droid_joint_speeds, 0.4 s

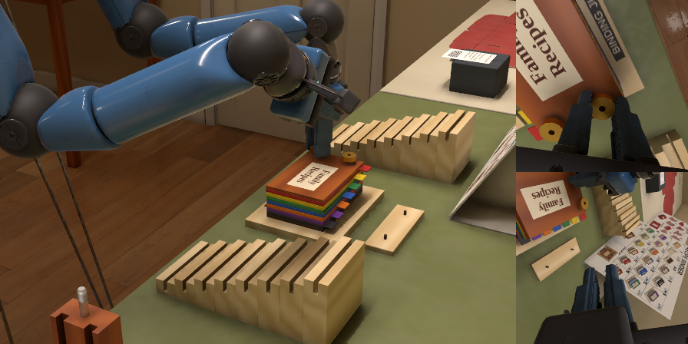R joints -4 17 98 -132 86 35, 590 -16 1068, 30 76 -58, 21 54 82, 10. L joints -3 18 85 0 -103 36, 547 191 911, 0 0 -100, -54 84 0, 24. Torso joints 767. Base. Camera 711 -1056 1476, -19 88 -44, 98 21 -1

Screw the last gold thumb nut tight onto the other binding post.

[0.00, 0.00, 0.00, 0.00, 0.00, 0.00, 0.89, 0.00, -0.01, 0.02, 0.00, 0.02, -2.26, 0.85, 0.000, 0.000, 0.000, 0.000]
